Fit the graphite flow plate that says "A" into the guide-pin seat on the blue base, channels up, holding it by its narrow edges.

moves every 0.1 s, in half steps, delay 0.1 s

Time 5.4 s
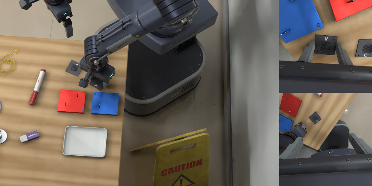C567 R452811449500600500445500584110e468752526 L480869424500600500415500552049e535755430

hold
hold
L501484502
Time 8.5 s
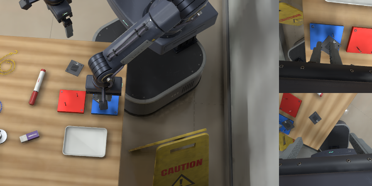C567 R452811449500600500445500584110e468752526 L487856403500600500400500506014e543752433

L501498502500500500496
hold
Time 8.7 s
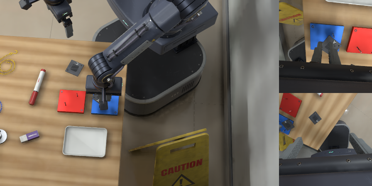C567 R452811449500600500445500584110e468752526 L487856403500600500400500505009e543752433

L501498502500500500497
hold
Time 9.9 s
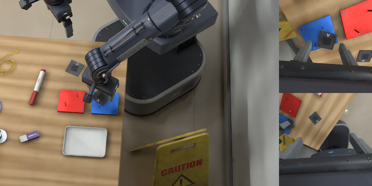C567 R452811449500600500445500584110e468752526 L483857407499600501413499550064e543753432

L498498507500518500500
L499498504500510500500
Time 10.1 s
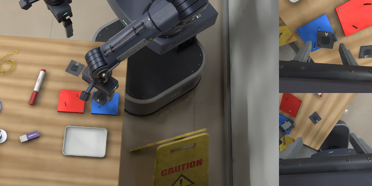C567 R452811449500600500445500584110e468752526 L483857408498600501418498558064e543753432

hold
L501498502
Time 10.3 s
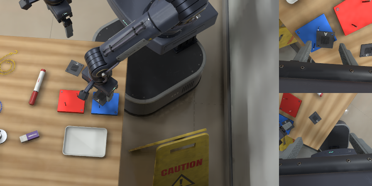C567 R452811449500600500445500584110e468752526 L483857408498600501420498560064e543753432

hold
L501502502
L501512502
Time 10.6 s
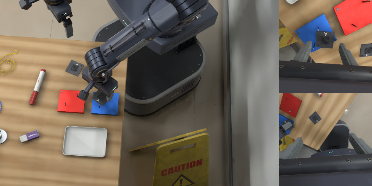C567 R452811449500600500445500584110e468752526 L483857408498600501420498560064e543753432

L501522502
L501530502
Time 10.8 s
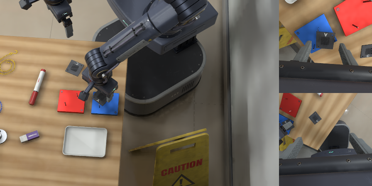C567 R452811449500600500445500584110e468752526 L483858408498600501420498560064e543753431

L501534502
L501528502
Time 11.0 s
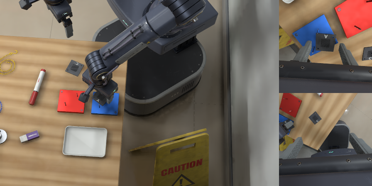C567 R452811449500600500445500584110e468752526 L483862408498600502420498560064e541754430

L501516502
L501508502
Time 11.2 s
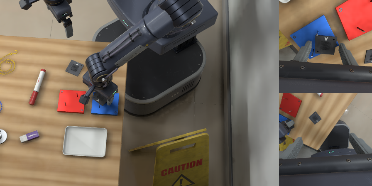C567 R452811449500600500445500584110e468752526 L483865408498600502420498560064e540755429

L501504502
hold
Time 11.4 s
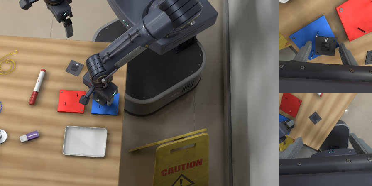C567 R452811449500600500445500584110e468752526 L483866408498600501420498560064e539756428

L501500502500500500496
hold
hold
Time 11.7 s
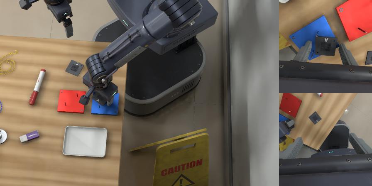C567 R452811449500600500445500584110e468752526 L483866408498600501420498560064e539756428

L499500504500500500496
hold
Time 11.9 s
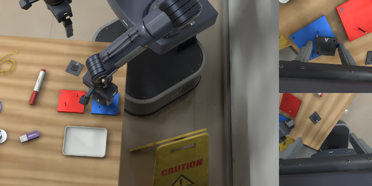C567 R452811449500600500445500584110e468752526 L483866408499600501420498560060e539756428

L499498504501500502496
hold
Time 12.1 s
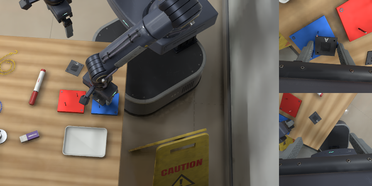C567 R452811449500600500445500584110e468752526 L483866408499600501420498560056e539756428

L501500502500500500496
hold
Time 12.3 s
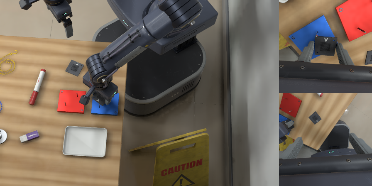C567 R452811449500600500445500584110e468752526 L483866408498600501420497560052e539756428

L501500502500500500496
hold
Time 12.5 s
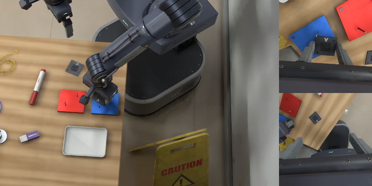C567 R452811449500600500445500584110e468752526 L483866408498600501420498560049e539756428

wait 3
L501488502
L499474503
L499462503
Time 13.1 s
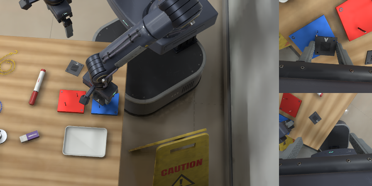C567 R452811449500600500445500584110e468752526 L483865408498600502420498560049e540755428

L499458504
L501462504
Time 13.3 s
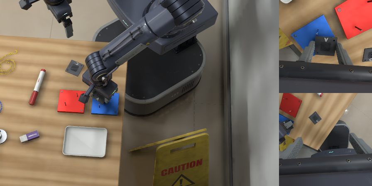C567 R452811449500600500445500584110e468752526 L483862408498600502420497560049e541754430

L501468502500498500500
L501482497500490500500
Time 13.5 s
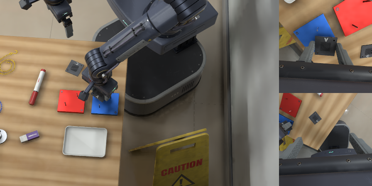C567 R452811449500600500445500584110e468752526 L483857408498600502420497560049e543753432

L503490495499480498500
L508496491499470498500
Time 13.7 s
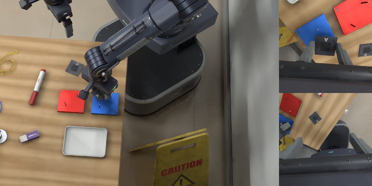C567 R452811449500600500445500584110e468752526 L483855408498600502418497558049e544752432

L509496489497464499500
L512500486497462499500
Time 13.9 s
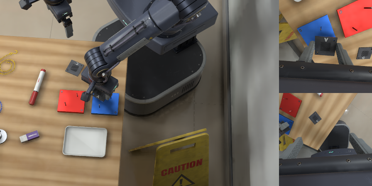C567 R452811449500600500445500584110e468752526 L483855407499600501413498549049e544752433

L512502486499462498500
L511504488499462498500
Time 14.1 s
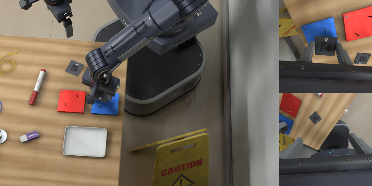C567 R452811449500600500445500584110e468752526 L485855405499600500407499536049e544752433

L507504489497462499500
L506504494498470501500
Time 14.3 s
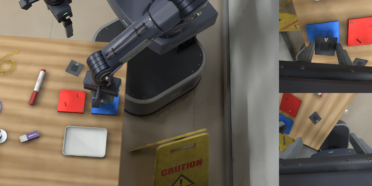C567 R452811449500600500445500584110e468752526 L486856404500600500403500522049e543752433

L505502496500478500500
L504500499500488500500
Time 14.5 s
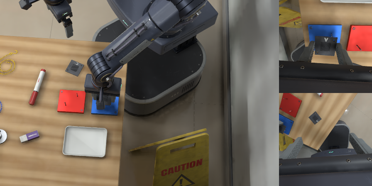C567 R452811449500600500445500584110e468752526 L486856403500600500401500511049e543752433

hold
hold
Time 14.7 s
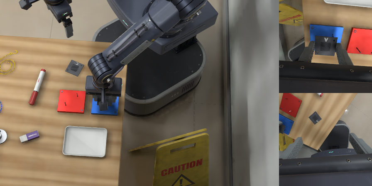C567 R452811449500600500445500584110e468752526 L487857402500600500400500505049e543752433

hold
hold
L501504502
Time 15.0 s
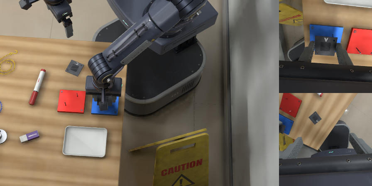C567 R452811449500600500445500584110e468752526 L487857402500600500400500505049e543752433

L501510502
L501510502
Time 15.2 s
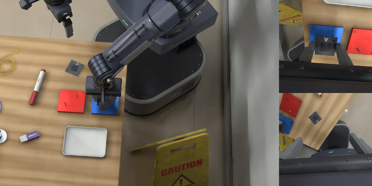C567 R452811449500600500445500584110e468752526 L487857402500600500400500505049e543752433

L499506503
hold
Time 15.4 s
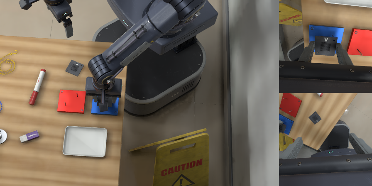C567 R452811449500600500445500584110e468752526 L487858402500600500400500505049e542752432

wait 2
L501500502
L501504502
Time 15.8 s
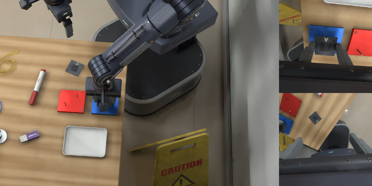C567 R452811449500600500445500584110e468752526 L487859402500600500400500506049e542753432

L501512502
L501516502500498500500
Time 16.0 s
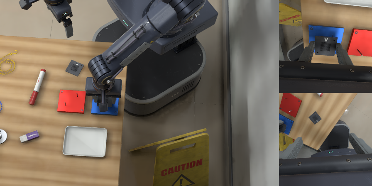C567 R452811449500600500445500584110e468752526 L487859402500600500400500506049e541753432

L501518502
L501520502
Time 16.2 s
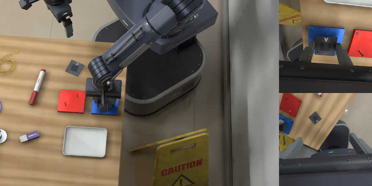C567 R452811449500600500445500584110e468752526 L487861402500600500400500505049e541753431

L501518502
L501514502
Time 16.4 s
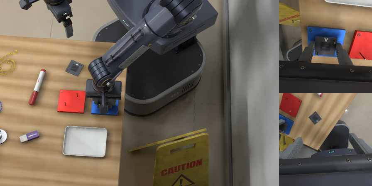C567 R452811449500600500445500584110e468752526 L487863402500600500400500505049e539754430

L501510502e499508490
L501506502
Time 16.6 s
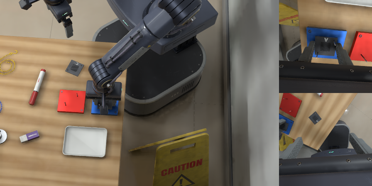C567 R452811449500600500445500584110e468752526 L487865402500600500400500505049e539755430

hold
hold
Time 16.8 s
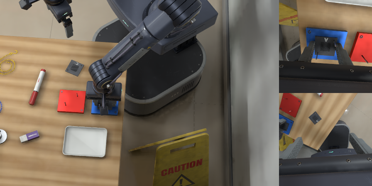C567 R452811449500600500445500584110e468752526 L487866402500600500400500505049e539755429

L501500502500500500520
hold
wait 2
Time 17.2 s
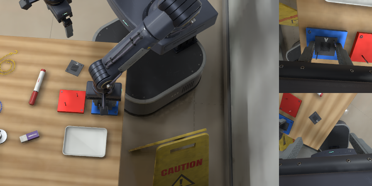C567 R452811449500600500445500584110e468752526 L487866402500600500400500505049e539755429

hold
hold
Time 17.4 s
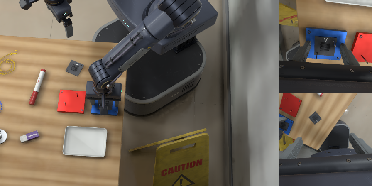C567 R452811449500600500445500584110e468752526 L486866402500600500400500505069e539755429

L503490503
L503472503
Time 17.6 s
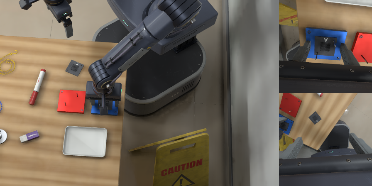C567 R452811449500600500445500584110e468752526 L487866402500600500400500505069e539755429

L501444502
L499420503
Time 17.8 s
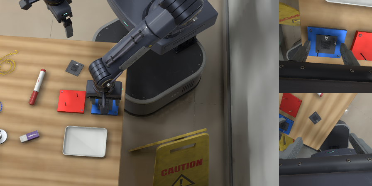C567 R452811449500600500445500584110e468752526 L487862402500600500400500505069e540754430

L499412503
L501414502
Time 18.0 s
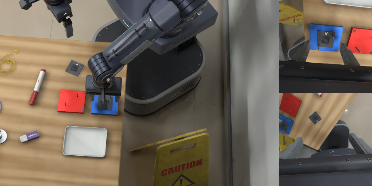C567 R452811449500600500445500584110e468752526 L487853402500600500400500505069e543752433

L501426502
L501444502
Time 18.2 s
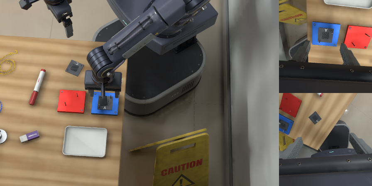C567 R452811449500600500445500584110e468752526 L487845402500600500400500505069e547750436

L501466502
hold
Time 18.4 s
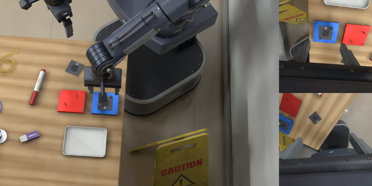C567 R452811449500600500445500584110e468752526 L487839402500600500400500505069e549749438

hold
hold
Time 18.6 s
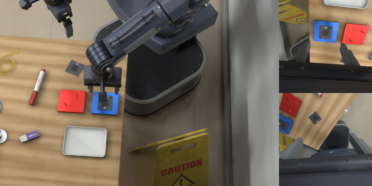C567 R452811449500600500445500584110e468752526 L487839402500600500400500505069e549749439

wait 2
L499498504
hold
L501500504
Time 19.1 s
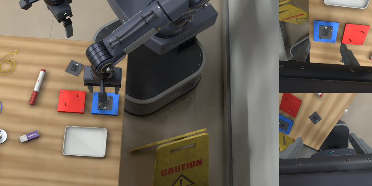C567 R452811449500600500445500584110e468752526 L487839402500600500400500505069e549749439

hold
L501498502
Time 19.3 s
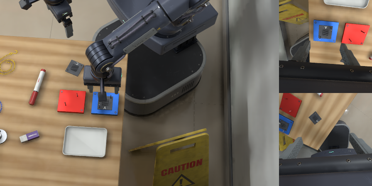C567 R452811449500600500445500584110e468752526 L487839402500600500400500505069e549749439

hold
hold
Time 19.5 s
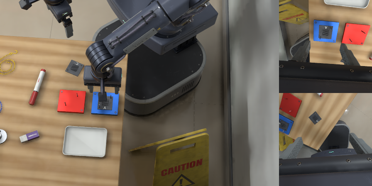C567 R452811449500600500445500584110e468752526 L487839402500600500400500505069e549749439

hold
hold
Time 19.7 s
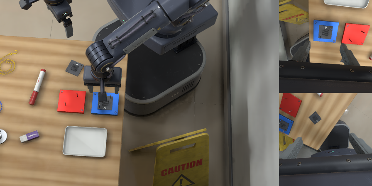C567 R452811449500600500445500584110e468752526 L487839402500600500400500505069e549749439

hold
hold
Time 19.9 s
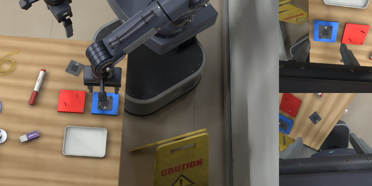C567 R452811449500600500445500584110e468752526 L487839402500600500400500505069e549749439

hold
hold
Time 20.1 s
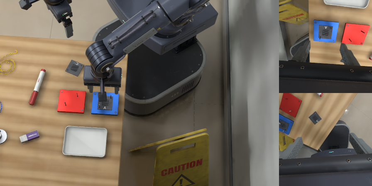C567 R452811449500600500445500584110e468752526 L487839402500600500400500505069e549749439

done
